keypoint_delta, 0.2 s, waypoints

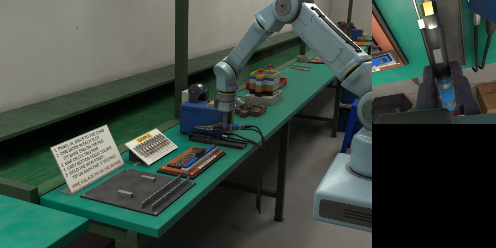R 148 465 1593, 0 100 -1, 50 1 87, 20. Base. Camera 546, 0 28 96, 100 -1 0

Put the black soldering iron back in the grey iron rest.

R519539508488498534467497500 B500499500
